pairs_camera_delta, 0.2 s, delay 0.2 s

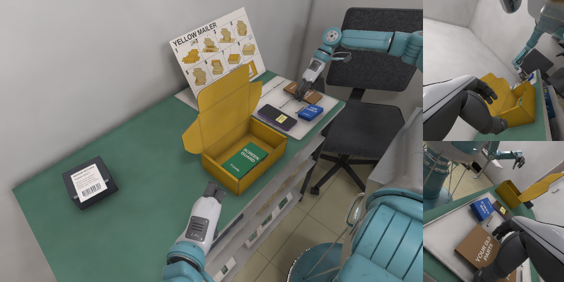R 395 -201 1045, 0 64 77, -72 54 -45, 82, tips 15 -2 124, 21 96 126, 4 95 125. L 11 148 549, 21 7 97, -15 99 -3, 46, tips 15 -16 125, 22 -77 125, 4 -77 125. Base. Camera 1471, -6 -68 -73

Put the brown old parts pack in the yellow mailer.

R: position x=-3 y=+5 z=+1 rotation rx=+0.0 ry=+0.0 rz=+0.0 grip=-1 thumb thumb_x=+0 thumb_y=+0 thumb_z=+0 index index_x=+0 index_y=+1 index_z=+0 middle middle_x=+0 middle_y=+0 middle_z=+0 | L: position x=+0 y=+0 z=+0 grip=+1 thumb thumb_x=+0 thumb_y=+1 thumb_z=+0 index index_x=+0 index_y=+0 index_z=+0 middle middle_x=+0 middle_y=-1 middle_z=+1
